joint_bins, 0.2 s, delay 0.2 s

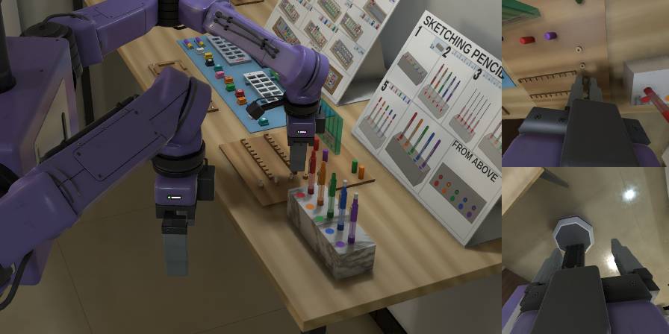R joints 155 59 55 130 -17 -110 96, 341 -202 246, 0 0 -100, 0 -100 0, 94. L joints 98 56 77 100 -58 -104 79, 516 283 56, 0 9 -100, 4 -100 -9, 14. Torso joints 651. Base. Camera 442 -1065 953, -1 83 -56, 100 2 2

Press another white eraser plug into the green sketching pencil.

128 128 128 128 128 128 128 255 123 127 126 127 121 135 125 37 128 128 128 128
